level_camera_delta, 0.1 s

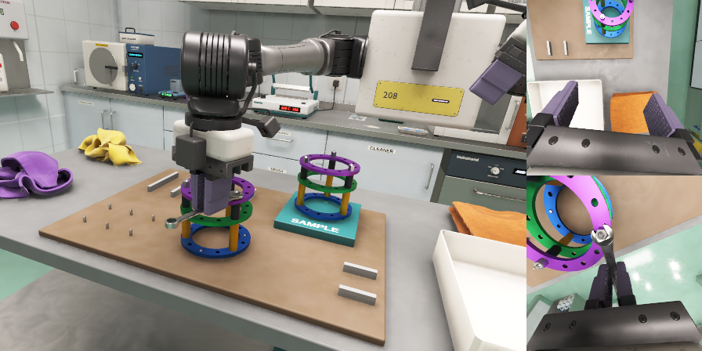R -56 189 406, -1 100 0, 82 0 -58, 10. L 353 22 532, -39 89 22, 51 1 86, 94. Camera 317, 3 34 94, 100 -8 0

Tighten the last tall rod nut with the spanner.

R493500505500516500490 L500500500
